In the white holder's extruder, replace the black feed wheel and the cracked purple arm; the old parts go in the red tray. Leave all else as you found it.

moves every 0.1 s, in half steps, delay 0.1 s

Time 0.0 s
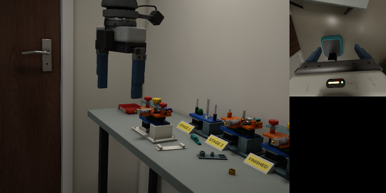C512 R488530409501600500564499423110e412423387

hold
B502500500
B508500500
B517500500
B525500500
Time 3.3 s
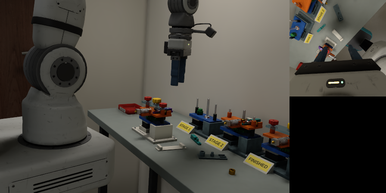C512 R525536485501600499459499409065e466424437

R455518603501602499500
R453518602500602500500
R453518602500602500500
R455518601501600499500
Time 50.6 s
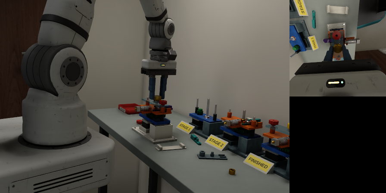C512 R513554512500600500411500454028e475430459

R500502500
R500502500
R499502499
R499502499
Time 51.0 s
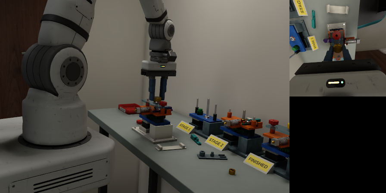C512 R513555512500600500411500454028e475431459

R500502500
R500502500
R500502500
R499502499
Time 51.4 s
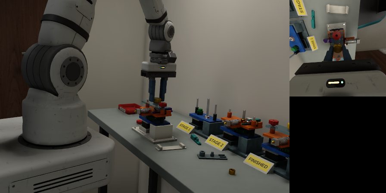C512 R513556512500600500411500454028e475431460

R500502500
R500502500
R500498500
hold
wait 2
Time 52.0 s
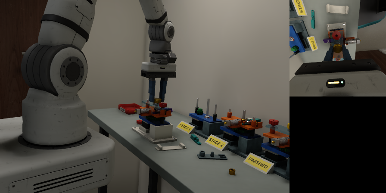C512 R513556512500600500411500454028e476431460

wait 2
R500498500500494500500
R500498500500488500500
R500498500500484500500
R500498500500482500500
R500498500500480500500
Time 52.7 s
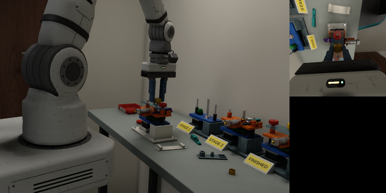C512 R513556512500600500415500447028e476431460

R499498499500478500500
R499498499500478500500
R500498500500482500500
R500496500500504500500
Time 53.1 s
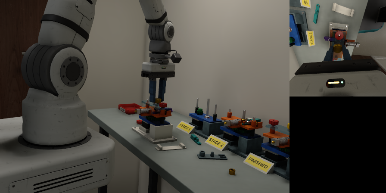C512 R513556512500600500424500435028e475431460

R500496500500526500500
R500498500500536500500
R500498500500538500500
R500498500500538500500
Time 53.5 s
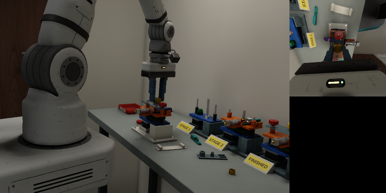C512 R513556512500600500417500445028e475431460

R499496499500538500500
R499496499500538500500
R500496500500534500500
R500498500500508500500
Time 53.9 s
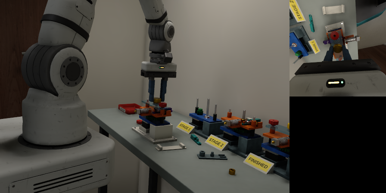C512 R513556512500600500405500470028e475431460

R500498500500478500500
R500498500500464500500
R500496500500462500500
R499496499500462500500
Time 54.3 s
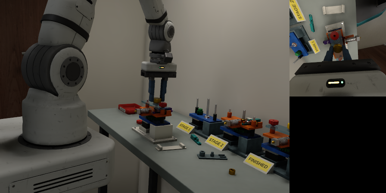C512 R513556512500600500407500463028e475431460

R499496499500462500500
R500498500500462500500
R500498500500466500500
R500498500500492500500
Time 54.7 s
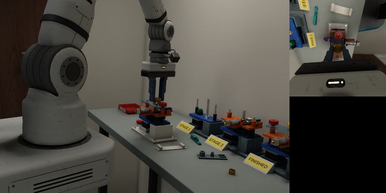C512 R513556512500600500421500439028e475431460

R500496500500522500500
R500496500500536500500
R500496500500536500500
R499498499500522500500
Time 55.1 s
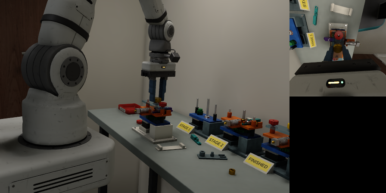C512 R513556512500600500417500445028e475431460

R499498499500508500500
R499498499500502500500
hold
hold
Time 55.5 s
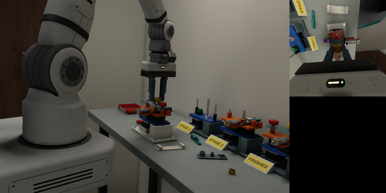C512 R513556512500600500411500454028e475431459

R500498500
R500500500
R500502500
R500504500500500500510
R500502500500500500505
hold
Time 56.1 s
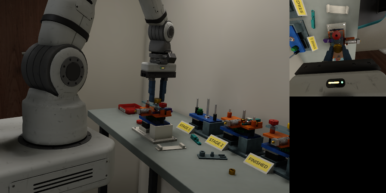C512 R513556512500600500411500454028e476431460

hold
hold
R499504499
R500506500
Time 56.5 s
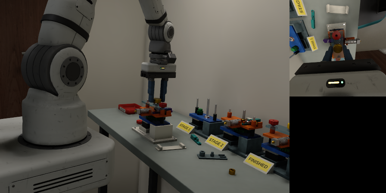C512 R513557512500600500411500454033e476431460

R500508500
R500508500
R499508499
R500506500
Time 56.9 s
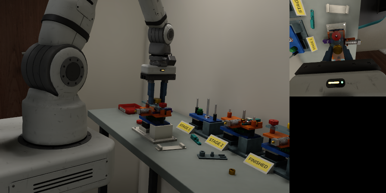C512 R513559512500600500411500454033e476432461

R500506500
R500506500
R500510500
R500512500
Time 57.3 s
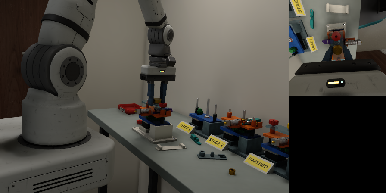C512 R513559512500600500411500454033e477432461

R500516500
R500520500
R500522500
R500524500
R500526500
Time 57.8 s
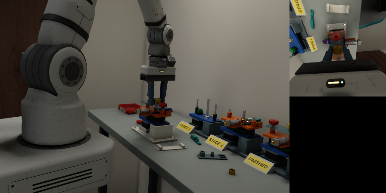C512 R513559512501600501411501454033e477432461

hold
hold
hold
hold
R500526500499500501467
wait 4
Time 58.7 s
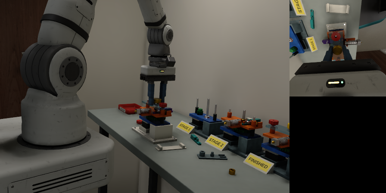C512 R513559512501600501411501454031e477432461

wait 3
R500522500
R500516500
R500510500
R500504500
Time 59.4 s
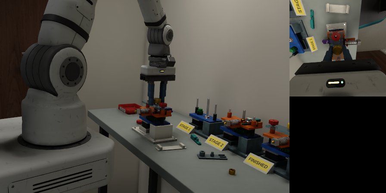C512 R513559512501600501411501454031e476432461

R500500500
R500496500
R500494500
R500492500
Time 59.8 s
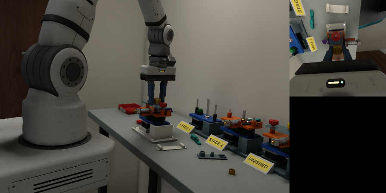C512 R513559512500600500411500454031e476432461

R500492500
hold
hold
hold
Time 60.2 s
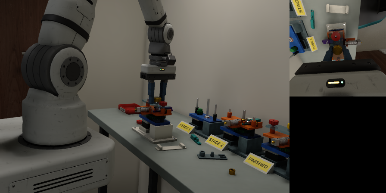C512 R513558512500600500411500454031e476431461

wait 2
R500500500500500500509
R500502500
R500504500
R500504500500500500510
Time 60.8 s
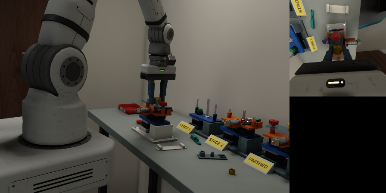C512 R513558512500600500411500454031e476432461

R500502500500500500503
R500500500500500500497
R500498500
R500494500
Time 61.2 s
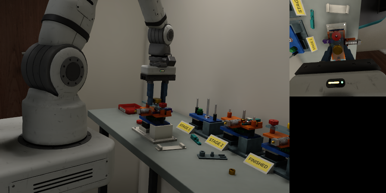C512 R513559512500600500411500454034e476432461

R500492500
R500492500500500500497
hold
hold
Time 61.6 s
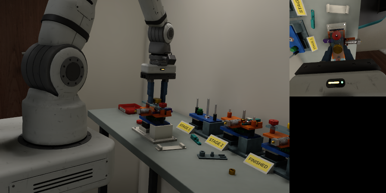C512 R513557512500600500411500454037e476431460

R499500499500500500497
hold
R500500500500500500497
hold
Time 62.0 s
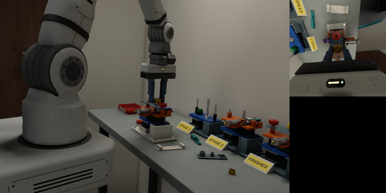C512 R513557512500600500411500454031e476431460

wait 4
R500502500
R500504500
R500508500
R500510500
R500512500
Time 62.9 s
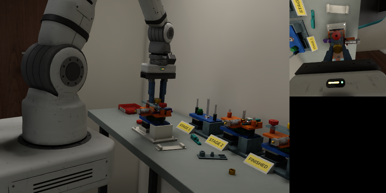C512 R513557512500600500411500454030e476431460

R500516500500500500496
R499516499500500500509
R499516499
R499520499
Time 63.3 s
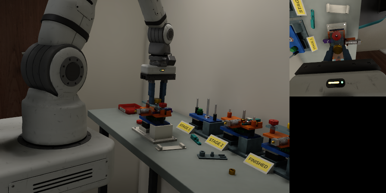C512 R513558512501600500411501454029e476431461

R500518500
R500520500499500501500
R499522499
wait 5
R499526499
R499528499
R499530499
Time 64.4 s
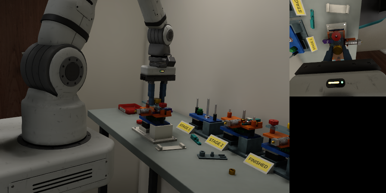C512 R513559512501600501411501454030e477432461

R499532499
hold
hold
hold
R499532499499500501490
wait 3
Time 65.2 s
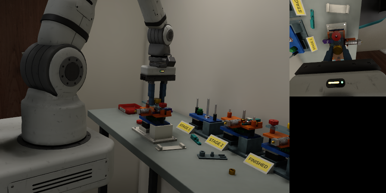C512 R513559512501600501411501454029e477432462

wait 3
R499524499
R499516499
R499508499
R499502499
R499498499
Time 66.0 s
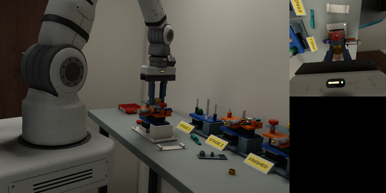C512 R513559512501600500411501454029e476432461

R500494500
R500492500
R500492500
hold
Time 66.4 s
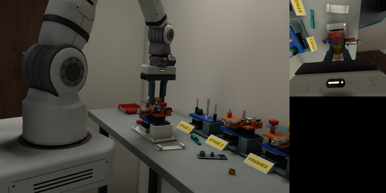C512 R513558512500600500411500454029e476432461

hold
hold
hold
hold
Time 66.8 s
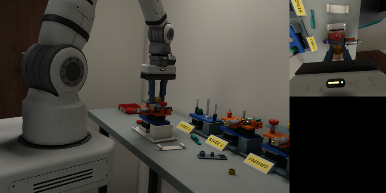C512 R513558512500600500411500454029e476431461

R500502500
R500506500
R499510499
R499510499
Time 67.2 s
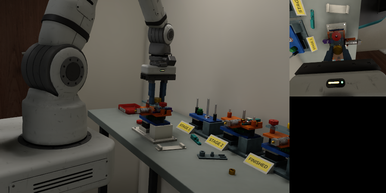C512 R513559512500600500411500454029e476432461

R499512499
R499514499
R500514497494500500500
R500514497492500497500
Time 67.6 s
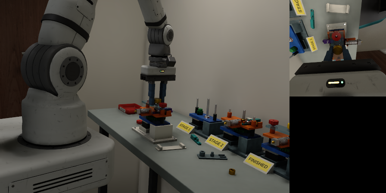C512 R513559512501600500411501454029e477432461

R500514497489500497500
R502514496487500495500
R502514496486500494500
R502514493486500494500
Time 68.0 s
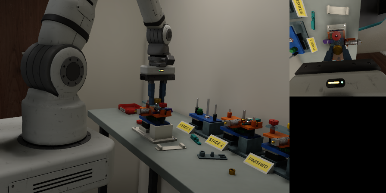C512 R513559512503600496411501454029e476432463

R502514493486500494500
R502514493483500494500
R503516492482500492500
R503516492482500492500
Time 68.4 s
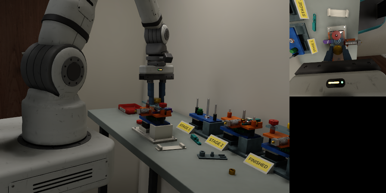C512 R513559512506599489411501454029e476433465

R503516492483500494500
R503516492486500494500
hold
hold
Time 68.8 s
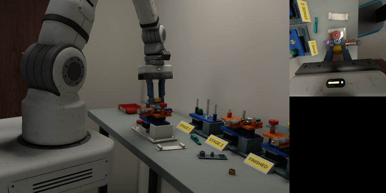C512 R513559512510598482411501454029e475434467

hold
R502516493493500498500
hold
hold
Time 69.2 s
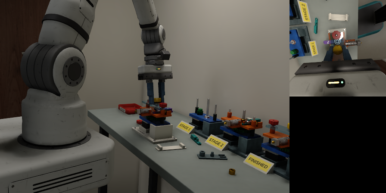C512 R513559512511598481411501454029e475434468

R500512494
R502508496497500500500
R500504497
R500500500500500500500
R500498500
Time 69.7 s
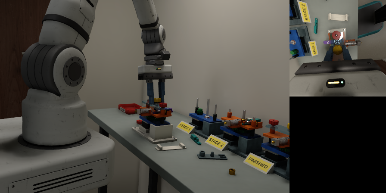C512 R513559512510598481411501454029e475434467

R500494500
R500492500
R500492500
hold
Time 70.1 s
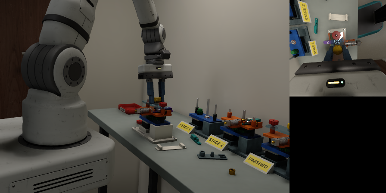C512 R513558512510598482411501454029e475434467

hold
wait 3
R500500500
R500502500
R501504499
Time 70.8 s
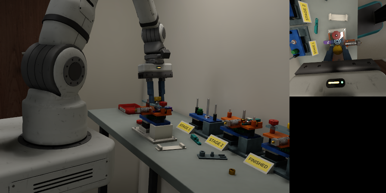C512 R513558512510598481411501454029e475434467

R501504499500500500510
R500502500500500500507
hold
hold
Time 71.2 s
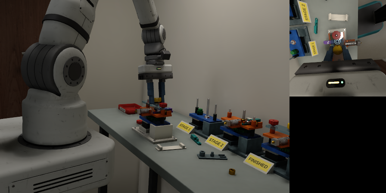C512 R513558512510598482411501454034e475434467

hold
R499496499508500503500
R499492499515500508500
R500490497518500510500
